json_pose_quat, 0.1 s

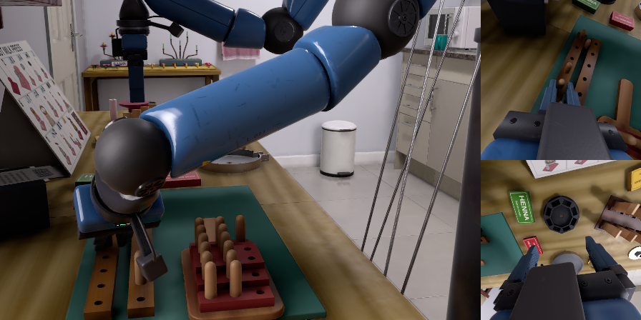R 582 -261 166, 0 0 -100, 0 -100 0, 94. L 623 206 39, 19 -72 -67, -97 -25 0, 20. Base. Camera 569 869 316, -18 -95 -26, -98 18 0
{"right": {"position": [0.582, -0.261, 0.166], "rotation": [0.000, -1.000, 0.000, 0.000], "gripper": 0.094}, "left": {"position": [0.623, 0.206, 0.039], "rotation": [0.250, 0.721, -0.560, 0.323], "gripper": 0.020}, "base": [0.000, 0.000, 0.000]}

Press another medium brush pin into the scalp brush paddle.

{"left": {"position": [0.623, 0.206, 0.049], "rotation": [0.250, 0.721, -0.560, 0.322], "gripper": 0.026}}
